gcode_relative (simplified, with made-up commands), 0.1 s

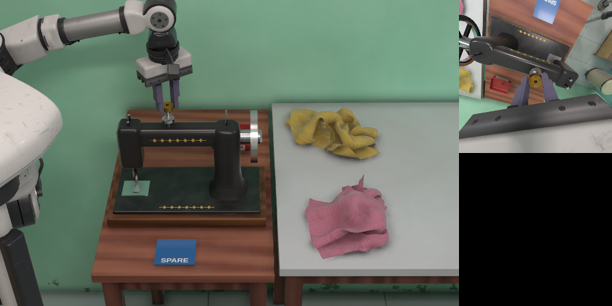R 700 -1 280, 0 0 -100, -91 41 0, 26. Camera -379 -927 1212, 65 46 -60, 56 -83 -2

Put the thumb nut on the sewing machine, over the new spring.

G91 G1 X0.0 Y0.0 Z0.0 A-0.1 B0.0 C-11.9 S16.2
